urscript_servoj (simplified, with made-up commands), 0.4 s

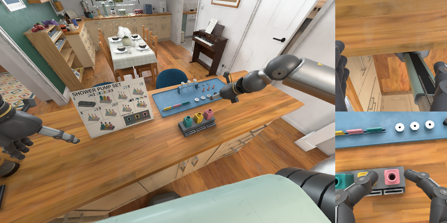R joints 119 84 -112 123 -63 -13 -153, 545 -393 1167, 58 7 -81, 15 -99 3, 38, tips 0 -29 145, 23 102 130, 0 27 146, -23 103 129. L joints 159 61 -137 132 -84 32 -120, 376 330 1239, 0 0 -100, 0 -100 0, 126, tips 0 76 145, 23 -74 147, 0 -74 147, -23 -74 147. Torso joints 864. Base. Camera 130 -17 1589, 65 -14 -75, -22 -98 0
right: servoj([2.0732, 1.4638, -1.9539, 2.1466, -1.1059, -0.2237, -2.6650])
right: rq_move(178)
right: set_thumb([0.000, -0.029, 0.145])
right: set_index([0.023, 0.102, 0.130])
right: set_middle([0.000, 0.027, 0.146])
right: set_ring([-0.023, 0.103, 0.129])
left: servoj([2.7754, 1.0580, -2.3940, 2.3037, -1.4645, 0.5597, -2.0978])
left: rq_move(0)
left: set_thumb([0.000, 0.076, 0.145])
left: set_index([0.023, -0.074, 0.147])
left: set_middle([0.000, -0.074, 0.147])
left: set_ring([-0.023, -0.074, 0.147])
set_torso([0.864])
set_base([0.000, 0.000, 0.0000])

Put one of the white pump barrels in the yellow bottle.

right: servoj([2.0735, 1.4720, -1.9539, 2.1466, -1.1044, -0.2217, -2.6725])
right: set_index([0.023, 0.103, 0.130])
left: servoj([2.7766, 1.0541, -2.3891, 2.3099, -1.4622, 0.5634, -2.0878])
set_base([-0.006, -0.030, 0.0320])
